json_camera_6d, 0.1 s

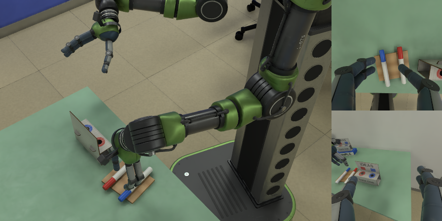R -245 -156 1300, -49 82 -28, -86 -40 32, 126, tips 0 -75 145, 12 74 147, -12 74 147. L -114 174 1145, -13 73 67, -60 -60 53, 50, tips 0 34 146, 12 -33 146, -12 -32 146. Base. Camera 1047, 0 -68 -73
{"right": {"position": [-0.245, -0.156, 1.300], "rotation": [-0.153, -0.400, -0.904, -0.856, -0.403, 0.323], "gripper": 0.126, "thumb": [0.000, -0.075, 0.145], "index": [0.012, 0.074, 0.147], "middle": [-0.012, 0.074, 0.147]}, "left": {"position": [-0.114, 0.174, 1.145], "rotation": [-0.790, 0.333, -0.515, -0.599, -0.601, 0.530], "gripper": 0.050, "thumb": [0.000, 0.034, 0.146], "index": [0.012, -0.033, 0.146], "middle": [-0.012, -0.032, 0.146]}, "base": [0.000, 0.000, 0.000]}

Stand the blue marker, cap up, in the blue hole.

{"right": {"position": [-0.245, -0.156, 1.300], "rotation": [-0.153, -0.401, -0.903, -0.856, -0.403, 0.324], "gripper": 0.126, "thumb": [0.000, -0.075, 0.146], "index": [0.012, 0.073, 0.147], "middle": [-0.012, 0.074, 0.147]}, "left": {"position": [-0.109, 0.182, 1.147], "rotation": [-0.670, 0.521, -0.528, -0.742, -0.497, 0.451], "gripper": 0.050, "thumb": [0.000, 0.034, 0.146], "index": [0.012, -0.033, 0.146], "middle": [-0.012, -0.033, 0.146]}, "base": [0.000, 0.000, 0.000]}
